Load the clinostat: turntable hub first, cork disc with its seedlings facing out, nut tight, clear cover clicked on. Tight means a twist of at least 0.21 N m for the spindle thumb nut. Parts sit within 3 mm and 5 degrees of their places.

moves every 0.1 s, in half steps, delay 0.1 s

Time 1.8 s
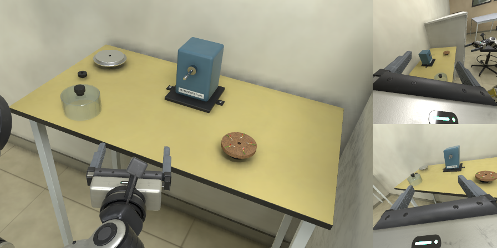C538 R483609375499507600600502501110e420629299 L380553453599507493490543410110e317620443

hold
B500500505
B500500517
B500500533
R499500502 L497500501 B500500548
B500500560
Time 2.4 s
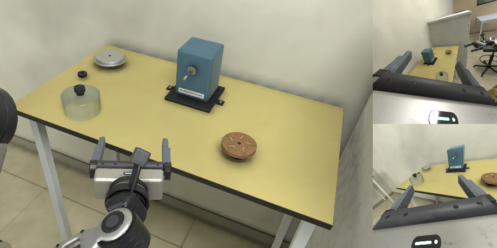C538 R482609382492507599600502508110e422629301 L374553453600507499496543410110e313620439

R499500502 B500500567
B500500569
B500500566
B500500560
B500500549
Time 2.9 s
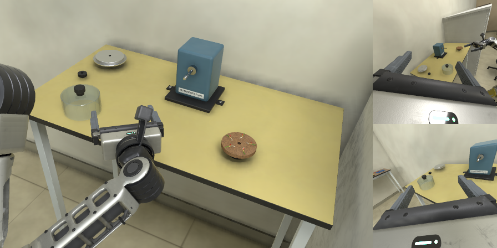C538 R472609407468507595595502532110e434630313 L350553449597507524519543412110e295620421

B500500535
R501500498 B500500518
hold
L503500499
R501500498
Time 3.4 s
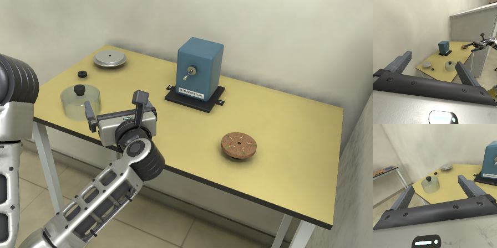C538 R467609414460507591592502540110e438629319 L342553446594507532526543414110e288620412

hold
hold
R499500502
R499502511
R496504525500498500500
R493510548501494498500
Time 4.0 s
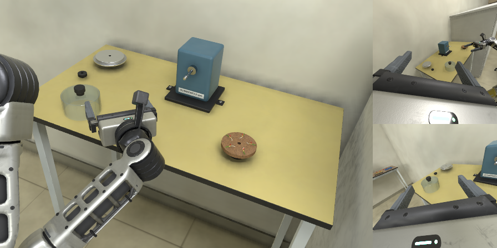C538 R467609415460507591592502540110e438630319 L342553446594507532526543414110e288620412

R489514569499492497500
R484516586499492497500
R483518597499492497500
R482520603497492496500e550524576
R482520603496492495500e546520583
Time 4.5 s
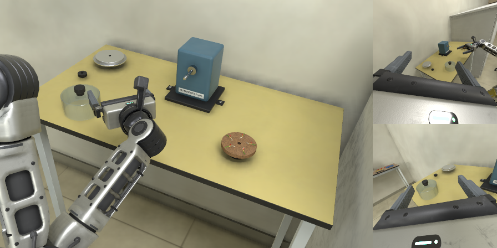C538 R463613437453508588588500547110e452636335 L342553446594507532526543414110e288620412

R480520602493494496500
R480520602491494495500
R479518604491496495500
R479518604489496494500
R477518603487498495500
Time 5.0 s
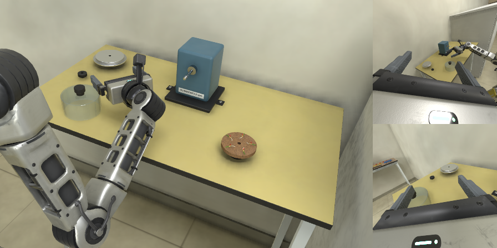C538 R457618465448516584585500552110e463638359 L342553446594507532526543414110e288620412

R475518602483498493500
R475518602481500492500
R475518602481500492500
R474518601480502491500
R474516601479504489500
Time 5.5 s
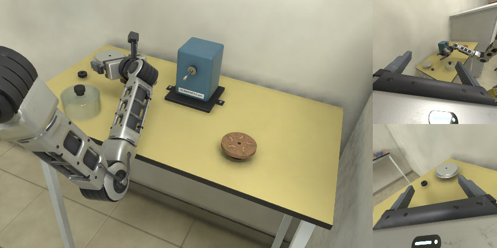C538 R451623490448530580584502554110e466634380 L342553446594507532526543414110e288620412

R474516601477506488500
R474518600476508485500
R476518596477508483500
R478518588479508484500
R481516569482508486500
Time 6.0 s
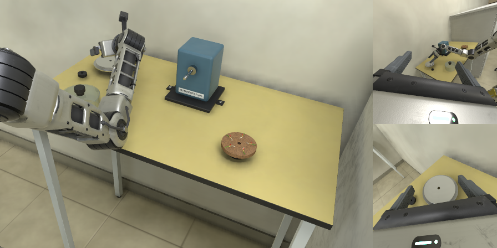C538 R444627516457551574587502549110e462622407 L342553446594507532526543414110e288620412

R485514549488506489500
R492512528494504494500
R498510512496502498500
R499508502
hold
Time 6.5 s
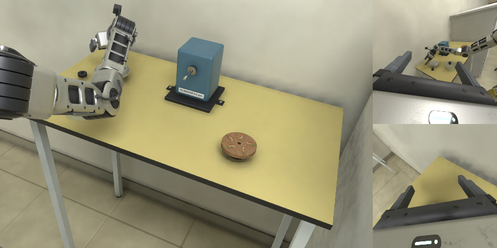C538 R441631528464562570589500545110e456612419 L342553446594507532526543414110e288620412

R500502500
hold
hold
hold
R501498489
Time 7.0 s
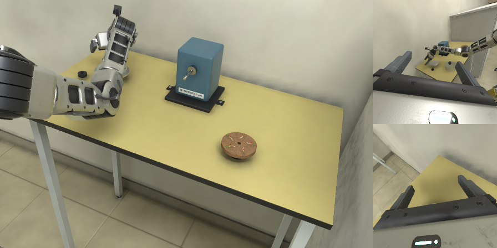C538 R441631528464562570589500545110e456612419 L342553446594507532526543414110e288620412

R503496477
R510496455496500498500
R514492439495500497500
R516494427495502497500
R516498427493502496500
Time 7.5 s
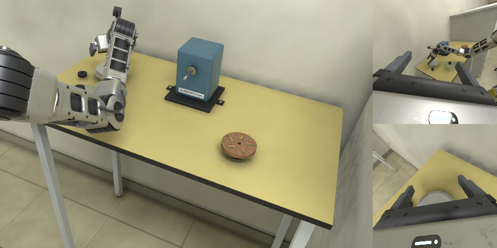C538 R444630515466564569590500545110e461620410 L342553446595507532526543414110e288620412

R515502442
R512504461494500499500
R506506480
R501506494
R500506500
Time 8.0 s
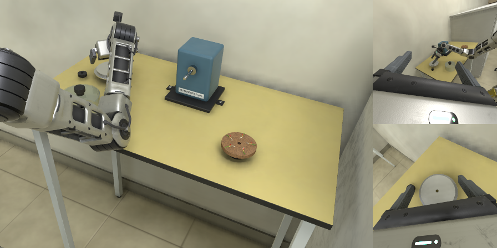C538 R446631506467567566590500544110e464623404 L342553446594507532526543414110e288620412

R500504500
hold
R500502500
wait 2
R498506499
R498512499
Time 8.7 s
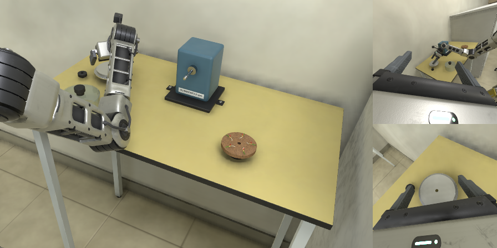C538 R446631506467567566590500544110e464623404 L342553446594507532526543414110e288620412

R501518498501500498500
R501520498
R500520500
R500518500
R500512500
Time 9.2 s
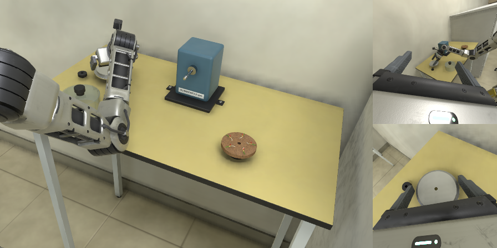C538 R446636506468567566590499544110e464625402 L342553446594507532526543414110e288620412

R500506500
R500504500
hold
hold
R500500500500500500460
R500500500500500500460
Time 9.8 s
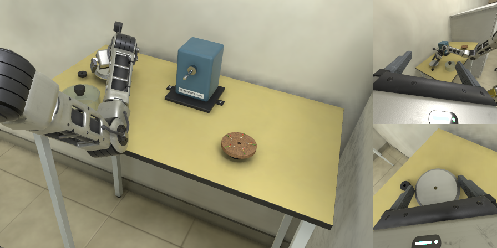C538 R446638506468567566590500544110e463626401 L342553446594507532526543414110e288620412

R500500500500500500460
R500500500500500500490
R500500500500500500490
R500494500500500500490
R500488500
R499476502
R500468500
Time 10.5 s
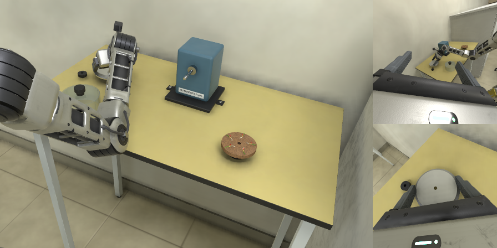C538 R446637506468568566590500544098e463625402 L342553446594507532526543414110e288620412

R500470500
R500478500e511492506
hold
hold
hold
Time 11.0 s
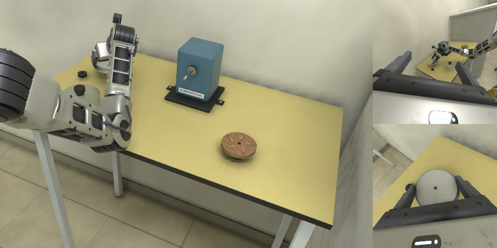C538 R446632506468567566590500544098e465624403 L342553446594507532526543414110e288620412

R504498493503498499500
R510498485506494497500
R519496476513490493500
R527494467519488490500
R532492456524486485500
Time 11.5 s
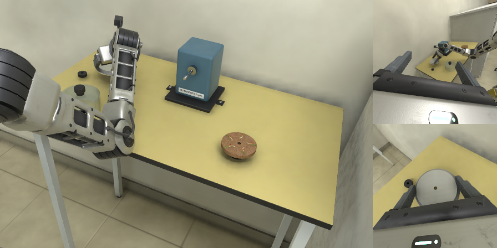C538 R450631501467563570587491549098e469626397 L342553446594507532526543414110e288620412

R538492450526482484500
R537490447529482484500
R536488444529482484500
R534486444529482484500
R533482445527484483500
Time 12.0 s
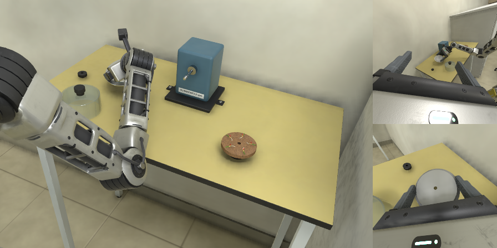C538 R460628487463549579574465557098e477629376 L342553446595507532526543414110e288620412

R533482445527484483500
R533480445528486481500
R534480448528486481500
R533480450529488479500
R536480453529490479500
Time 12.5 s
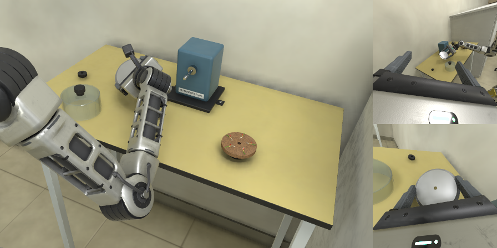C538 R469623472460534585558438553098e480628358 L342553446595507532526543414110e288620412

R537482456529492479500
R539484460528492476500
R541486461528494476500
R543488462528496476500
R544490464530496477500
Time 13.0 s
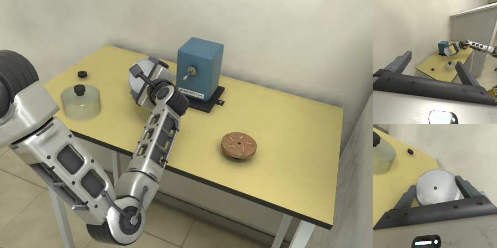C538 R479620462460521589542418538098e477629349 L342553446594507532526543414110e288620412

R545490467530496477500
R545492467528496476500
R545492467529498475500
R545492470529498475500
R544494471526498477500
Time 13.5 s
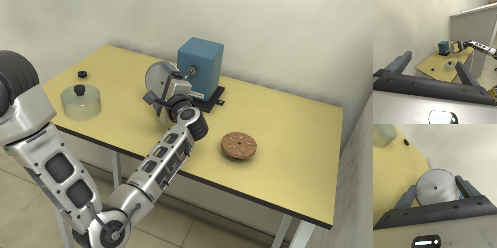C538 R491618453460505592522403515098e471632346 L342553446594507532526543414110e288620412

R541494474525498479500
R532494483520498483500
R523496492514500487500
R514498499506500492500
R507498504
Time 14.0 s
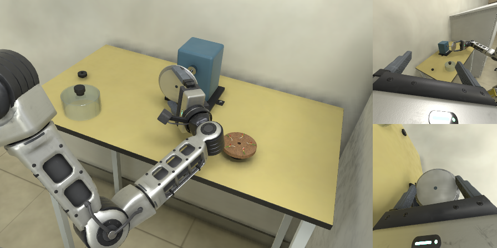C538 R500617448459496591506400498098e470634350 L342553446594507532526543414110e288620412

R502498505
R500498504
hold
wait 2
R500500500
R502500501
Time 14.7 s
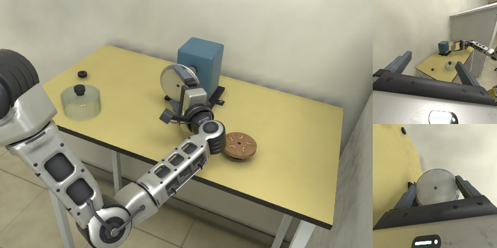C538 R500617449459496591505400498098e471633351 L342553446594507532526543414110e288620412

R503500504503498499500
R502498508
R505498512
R506498514
R505500512
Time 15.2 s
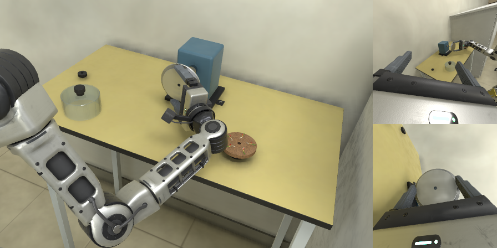C538 R501617450458495591505400497098e472633353 L342553446594507532526543414110e288620412

R502498508
R503498504
hold
hold
R502498505
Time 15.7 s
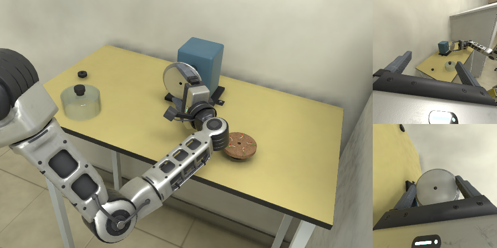C538 R502617452458495591505400497098e473633354 L342553446594507532526543414110e288620412

R505498512
R509498521
R512498529
R514498534
R514498533
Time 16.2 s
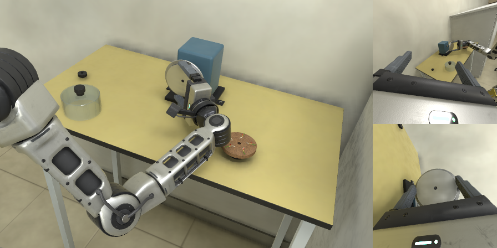C538 R504617457458495591505400497098e475632358 L342553446594507532526543414110e288620412

R513498527
R509498521
R507498513
R503498506
hold
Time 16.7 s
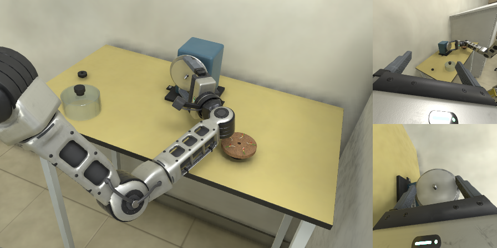C538 R507617463458495590505400497098e478630364 L342553446594507532526543414110e288620412

hold
hold
R502500501500500500514
hold
hold
hold
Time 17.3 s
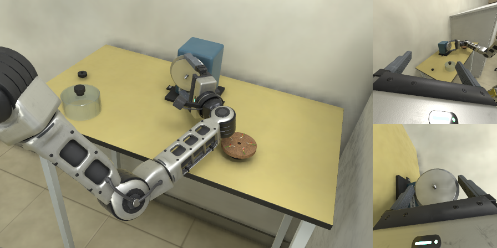C538 R507617463458495590505400497110e478630365 L342553446594507532526543414110e288620412

R499502502
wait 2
R502500496
R506502489
R511502479499502502500
R515502472497504505500
R517502468494508511500
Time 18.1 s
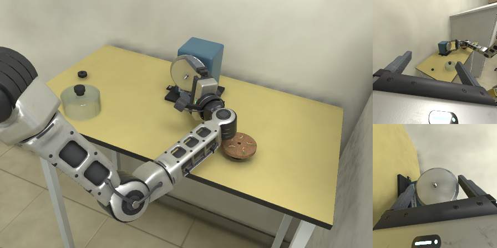C538 R508617461458495591506400497110e478630363 L342553446594507532526543414110e288620412

R518502471493512514500
R518502475489516521500
R516502479486520527500
R517502482485520528500
R516504483485520528500
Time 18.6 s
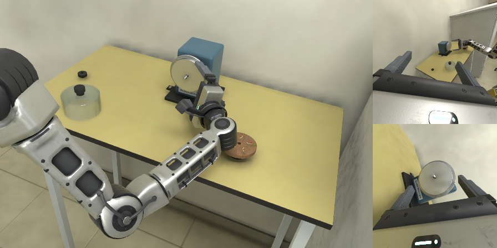C538 R513617454470498595522403505110e475631354 L342553446594507532526543414110e288620412

R516504483486522527500
R517504482486522527500e496492457
R517504482483522527500e503486456
R518506483483522527500e504484459
R519506481485522528500
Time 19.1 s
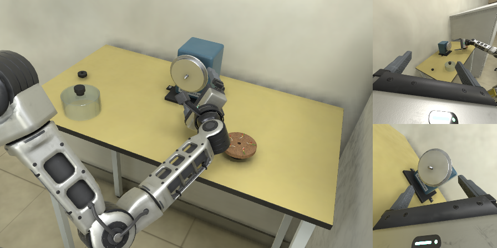C538 R517619449491508599550414512110e474629342 L342553446594507532526543414110e288620412

R520506479485520528500
R520506479485520528500
R520508479483522527500
R521508477483522527500
R522508475484522530500
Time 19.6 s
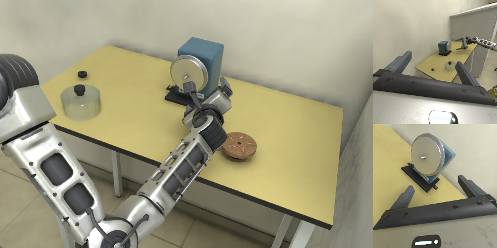C538 R522620444505521598570430511110e476624334 L342553446594507532526543414110e288620412

R525508475484522530500
R525510475483520527500
R526510473483520527500
R525510470485522528500
R526510468485522528500
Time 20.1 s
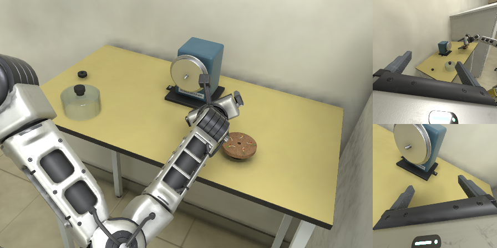C538 R529623436517540590589454504110e481617328 L342553446594507532526543414110e288620412

R528512469482522529500
R528512468482522529500
R528512468483522527500
R528512465485520528500
R528512465485520528500
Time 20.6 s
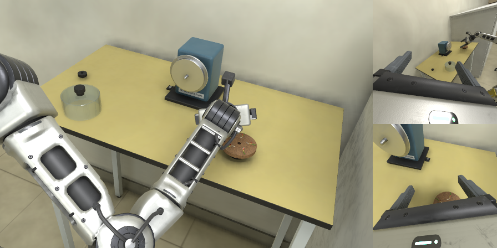C538 R536626428521556580597476491110e484613327 L342553446594507532526543414110e288620412

R527512467484520526500
R526510468485520524500
R520510475487516520500
R515512481493510514500
R507512490496506507500
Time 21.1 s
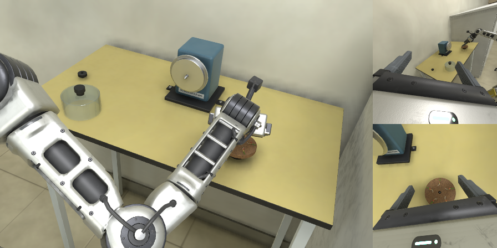C538 R543629420519571568597497476110e489608328 L342553446594507532526543414110e288620412

R503510495498502504500
R500506500
hold
hold
hold
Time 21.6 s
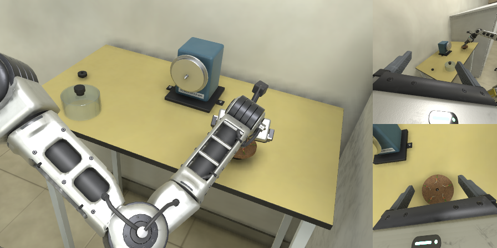C538 R544631418518573566596500474110e489608328 L342553446594507532526543414110e288620412

R500506500
R500512500
R501520498
R501524498
R500522500e497500496
R500518500
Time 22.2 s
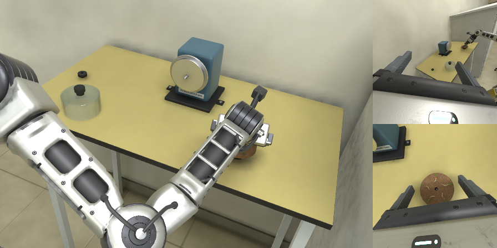C538 R544635418518573566596500474110e488609328 L342553446594507532526543414110e288620412

R500512500
R500508500
R500504500
hold
hold
